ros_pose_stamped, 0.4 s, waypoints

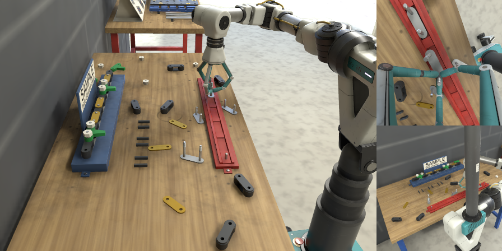R 404 -371 42, 0 0 -100, -46 89 0, 3, tips 0 -8 166, 7 4 167, -7 4 167. Base. Camera 713 795 666, -16 -83 -53, -98 17 3
pose: {position: {x: 0.4037, y: -0.3714, z: 0.0415}, orientation: {x: -0.236, y: 0.972, z: -0.001, w: 0.002}}
gripper: {position: 0.0034}
thumb: {thumb_x: 0.0000, thumb_y: -0.0081, thumb_z: 0.1665}
index: {index_x: 0.0070, index_y: 0.0041, index_z: 0.1669}
middle: {middle_x: -0.0070, middle_y: 0.0042, middle_z: 0.1666}
base: {forward: 0.0000, left: 0.0000, turn_left: 0.000}

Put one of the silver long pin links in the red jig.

pose: {position: {x: 0.3997, y: -0.3716, z: 0.0363}, orientation: {x: -0.238, y: 0.971, z: 0.000, w: 0.000}}
gripper: {position: 0.0000}
thumb: {thumb_x: 0.0000, thumb_y: -0.0024, thumb_z: 0.1631}
index: {index_x: -0.0003, index_y: -0.0003, index_z: 0.1621}
middle: {middle_x: 0.0007, middle_y: -0.0003, middle_z: 0.1620}
base: {forward: -0.0001, left: 0.0000, turn_left: 0.000}
